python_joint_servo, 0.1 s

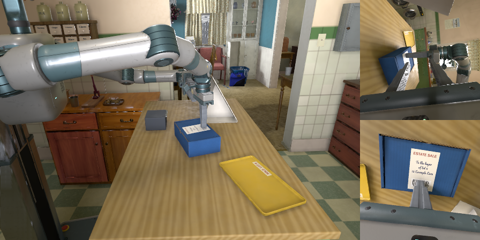R joints 99 7 -121 68 109 -65 51, 716 -18 88, 4 1 -100, -7 100 1, 0. L joints 58 39 -55 64 141 -72 4, 722 161 189, 3 -98 -17, 1 -17 98, 60. Torso joints 751. Base. Camera 408 -941 523, 19 90 -39, 97 -22 -3
right.servo_j([1.734, 0.115, -2.103, 1.190, 1.907, -1.140, 0.899])
right.gripper.move(0.000)
left.servo_j([1.019, 0.672, -0.957, 1.109, 2.464, -1.252, 0.076])
left.gripper.move(0.060)
torso.move(0.751)
base.move(0.000, 0.000, 0.000)

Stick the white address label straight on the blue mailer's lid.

right.servo_j([1.760, 0.127, -2.092, 1.206, 1.916, -1.160, 0.898])
